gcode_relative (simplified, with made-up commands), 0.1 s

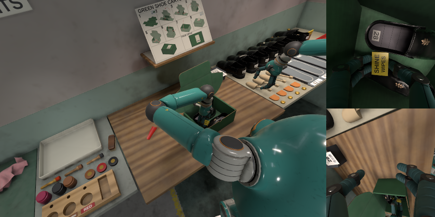R 537 -227 185, 26 28 -93, -95 -10 -29, 66, tips 0 -42 146, 12 42 146, -12 40 146. L 435 144 56, 0 0 -100, 60 -80 0, 30, tips 0 23 145, 12 -25 147, -12 -24 147. Base. Camera -165 397 824, 72 -2 -70, -17 -98 -14

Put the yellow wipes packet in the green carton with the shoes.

T2 G91 G1 X0.0 Y0.0 Z0.0 A0.0 B0.0 C0.0 S31.8
T2 M100 (thumb) 0.0 1.7 0.0
T2 M100 (index) 0.0 -2.1 0.1
T2 M100 (middle) 0.0 -2.0 0.0
